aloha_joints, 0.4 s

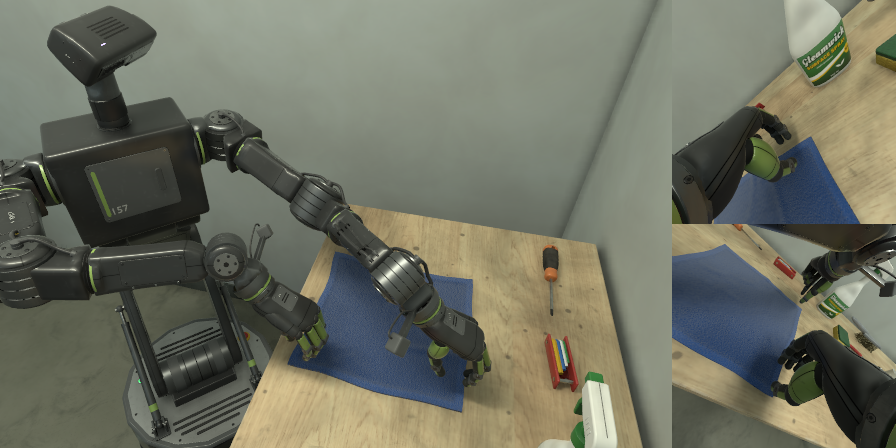R joints 95 -2 -95 72 -105 54 -143, 531 177 961, 2 3 -100, 72 69 3, 28, tips 15 25 124, 21 68 126, 4 68 125, -12 69 122, -28 71 109. L joints 80 18 -44 32 17 -77 49, 725 372 961, 2 5 -100, -71 -70 -5, 29, tips 15 -25 124, 23 -69 126, 6 -69 125, -10 -40 66, -21 -39 60. Torso joints 379. Camera 1014 -14 1655, -68 37 -63, 49 87 -1
[1.403, 0.322, -0.763, 0.559, 0.294, -1.340, 0.851, 0.30, 0.015, -0.025, 0.124, 0.023, -0.069, 0.126, 0.006, -0.069, 0.125, -0.010, -0.040, 0.066, -0.021, -0.039, 0.060, 1.666, -0.034, -1.651, 1.249, -1.840, 0.938, -2.492, 0.29, 0.015, 0.025, 0.124, 0.021, 0.068, 0.126, 0.004, 0.068, 0.125, -0.012, 0.069, 0.122, -0.028, 0.071, 0.109, 0.379]

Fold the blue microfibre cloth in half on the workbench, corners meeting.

[1.381, 0.276, -0.764, 0.430, 0.278, -1.216, 0.857, 0.31, 0.015, -0.024, 0.125, 0.023, -0.068, 0.126, 0.006, -0.069, 0.125, -0.010, -0.040, 0.065, -0.021, -0.039, 0.059, 1.600, -0.035, -1.694, 1.236, -1.897, 0.880, -2.466, 0.29, 0.015, 0.026, 0.124, 0.021, 0.068, 0.126, 0.004, 0.068, 0.125, -0.012, 0.069, 0.122, -0.028, 0.071, 0.109, 0.379]
